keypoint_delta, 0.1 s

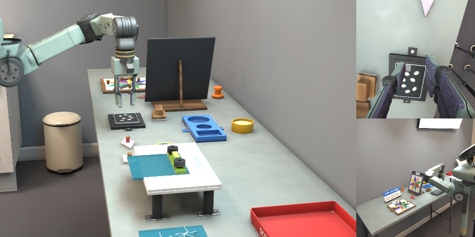R -174 484 1734, -1 100 0, -95 -1 -31, 34. Base. Camera 589, 0 30 95, 100 -1 0

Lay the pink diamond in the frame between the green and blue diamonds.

R506501448501500496500501499 B500500500
